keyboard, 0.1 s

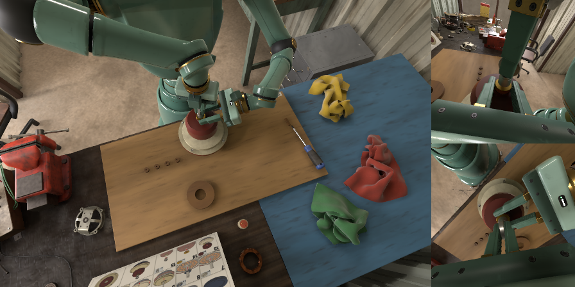R -47 575 350, 0 100 0, 98 0 -18, 8. L -43 619 351, -94 32 -16, -17 -1 99, 31. Base. Camera 801, 0 93 38, 100 0 0

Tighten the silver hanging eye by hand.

R> e13 x2 L> x31
